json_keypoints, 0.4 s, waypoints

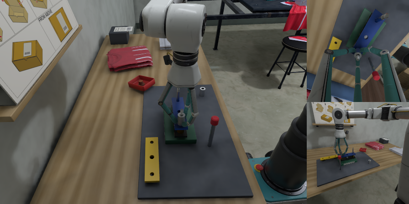R 521 39 97, 0 0 -100, -100 10 0, 17, tips 0 -16 198, 13 7 198, -12 7 198. Camera 625 473 542, -4 -77 -64, -100 8 -4
{"arm": {"points": [521.8, 38.0, 217.4, 539.9, 36.8, 97.3, 503.0, 40.3, 97.4], "thumb": [0.0, -15.8, 198.3], "index": [13.0, 7.4, 198.3], "middle": [-12.4, 6.7, 198.3]}}

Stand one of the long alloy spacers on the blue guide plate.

{"arm": {"points": [521.1, 38.1, 216.3, 539.1, 36.9, 96.3, 502.4, 40.4, 96.4], "thumb": [0.0, -16.3, 198.1], "index": [13.4, 7.1, 198.4], "middle": [-12.6, 7.5, 198.3]}}
